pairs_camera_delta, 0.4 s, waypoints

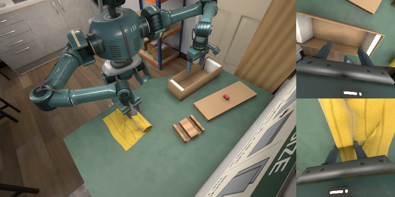R -78 80 776, 14 58 80, -77 58 -28, 49. L 258 -177 788, 8 60 79, -82 49 -29, 80. Base. Camera 700, -9 -61 -79

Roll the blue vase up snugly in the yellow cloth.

R: position x=+8 y=-7 z=+3 rotation rx=+15.7 ry=+14.5 rz=-12.9 grip=-3 | L: position x=+0 y=+0 z=+0 | base forward=+0 left=+0 turn_left=+0.0
